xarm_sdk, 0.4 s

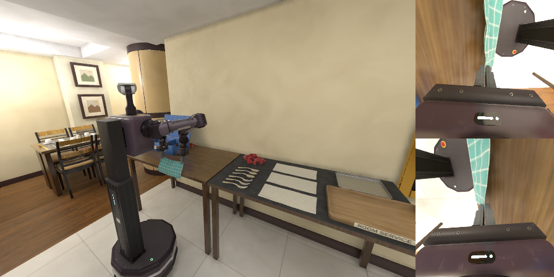R 365 -159 85, -15 4 -99, 99 -1 -15, 2. L 368 102 85, -14 -3 -99, -99 1 14, 2. Base. Camera -591 -1067 656, 81 53 -26, 54 -84 -3
right.set_servo_cartesian([364.5, -159.4, 85.1, -171.6, -2.3, 89.2])
right.set_gripper_position(18)
left.set_servo_cartesian([368.5, 101.8, 85.4, 172.1, -1.8, -90.4])
left.set_gripper_position(18)
base.move(0.0, 0.0, 0.0)

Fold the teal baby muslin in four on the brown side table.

right.set_servo_cartesian([407.5, -160.4, 67.4, -171.8, -2.3, 89.2])
right.set_gripper_position(0)
left.set_servo_cartesian([410.3, 101.4, 67.6, 171.9, -2.0, -90.1])
left.set_gripper_position(0)
